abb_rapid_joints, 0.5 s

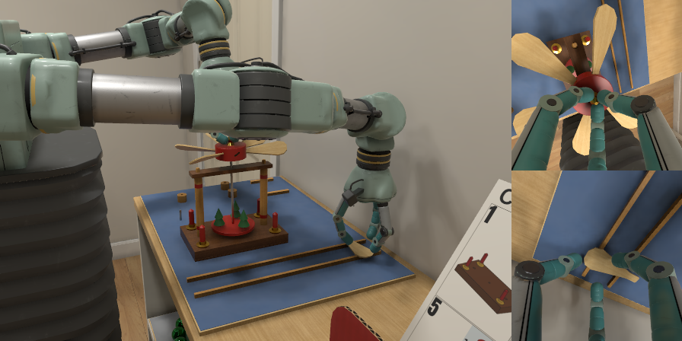R joints 87 14 -107 38 -104 92 85, 668 -202 49, -1 1 -100, 0 100 1, 43, tips 0 -29 146, 26 15 146, -25 15 146. L joints 96 19 -80 106 -116 100 -17, 457 -32 234, 8 -28 -96, 25 -92 29, 8, tips 0 10 145, 12 -6 146, -12 -6 146. Torso joints 365. Base. Camera 179 -814 447, 37 87 -32, 92 -39 0
T_ROB_R: MoveAbsJ [87.4,14.3,-107.0,37.6,-104.4,92.1,84.6], vmax, fine, tool0;
T_ROB_R: g_MoveTo 43.0;
T_ROB_R: Set_thumb [0.0,-29.3,146.0];
T_ROB_R: Set_index [25.5,15.0,146.4];
T_ROB_R: Set_middle [-25.5,15.0,146.0];
T_ROB_L: MoveAbsJ [96.2,19.0,-80.4,105.9,-116.1,99.6,-17.3], vmax, fine, tool0;
T_ROB_L: g_MoveTo 8.1;
T_ROB_L: Set_thumb [0.0,9.5,145.1];
T_ROB_L: Set_index [11.5,-6.0,146.3];
T_ROB_L: Set_middle [-12.4,-6.0,146.3];
Set_torso [364.9];
Set_base [0.0,0.0,0.0];

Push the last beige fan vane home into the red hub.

T_ROB_R: MoveAbsJ [86.6,14.5,-106.9,37.6,-104.5,91.2,85.0], vmax, fine, tool0;
T_ROB_R: g_MoveTo 42.7;
T_ROB_R: Set_thumb [0.0,-28.9,146.0];
T_ROB_R: Set_index [25.2,15.0,146.3];
T_ROB_R: Set_middle [-25.0,14.5,145.9];
T_ROB_L: g_MoveTo 0.0;
T_ROB_L: Set_thumb [-1.0,8.2,144.4];
T_ROB_L: Set_index [5.5,-4.9,143.6];
T_ROB_L: Set_middle [-6.2,-3.9,144.1];
Set_base [0.0,-0.2,0.0];
